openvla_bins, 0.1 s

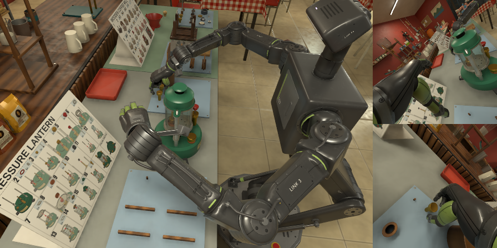R -131 -153 1218, -6 71 71, -100 0 -8, 26, tips 15 18 124, 15 75 126, 7 44 74, -10 40 66, -21 39 59. L -135 21 767, -15 39 91, 26 90 -35, 96, tips 15 24 116, 21 -118 117, 4 -118 118, -12 -119 114, -28 -114 95. Base. Camera 808, 5 -71 -71

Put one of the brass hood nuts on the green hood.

128 128 128 128 128 128 59 128 132 128 128 124 128 128 128 128 128 128 128 128 128 128 128 128 128 128 128 128 255 128 128 128 128 128 128 128 128 128 128 128 128 128 128 128 128 128 128
